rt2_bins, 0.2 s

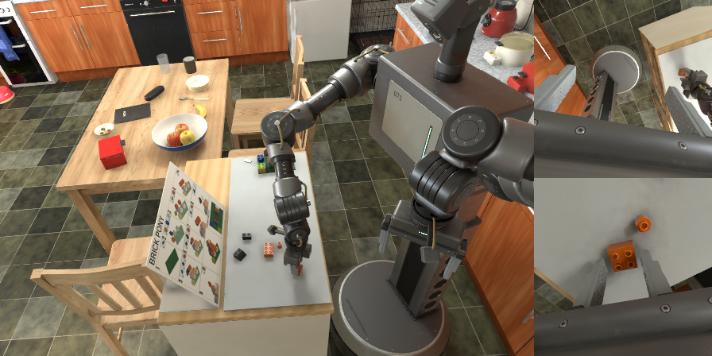R 471 21 45, 0 0 -100, -64 -77 0, 41. L 351 339 462, 0 0 -100, 64 -77 0, 110. Base. Camera 701 633 1078, -19 -70 -69, -94 33 -8

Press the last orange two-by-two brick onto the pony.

0 128 128 121 128 128 128 159 128 128 128 128 128 128 0 128 128 128
